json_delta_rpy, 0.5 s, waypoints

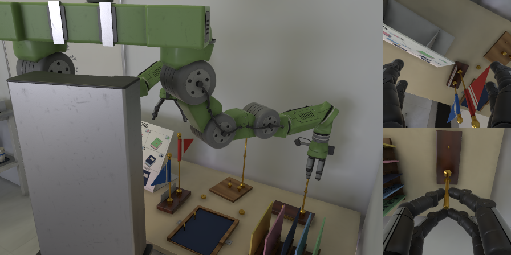R 434 -637 210, -1 0 -100, 94 -34 -1, 2, tips 18 -9 147, 18 9 147, -18 6 146, -18 -5 146. L 636 -19 333, 0 0 -100, 0 -100 0, 126, tips 18 74 147, 18 -74 147, -18 -74 147, -18 74 147. Base. Camera -690 -344 815, 92 15 -36, 17 -98 2

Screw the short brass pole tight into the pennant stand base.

{"right": {"position": {"x": -9.2, "y": 5.8, "z": -0.1}, "rotation": {"roll": -0.2, "pitch": 0.1, "yaw": -32.9}, "grip": 0.00, "thumb": {"thumb_x": 0.3, "thumb_y": 9.3, "thumb_z": -4.2}, "index": {"index_x": -2.0, "index_y": -14.0, "index_z": -6.0}, "middle": {"middle_x": 0.0, "middle_y": -9.6, "middle_z": -4.3}, "ring": {"ring_x": 0.0, "ring_y": 10.0, "ring_z": -4.6}}, "left": {"rotation": {"roll": -0.1, "pitch": -0.1, "yaw": 0.0}}, "base": {"forward": 0.0, "left": 0.2, "turn_left": 0.0}}
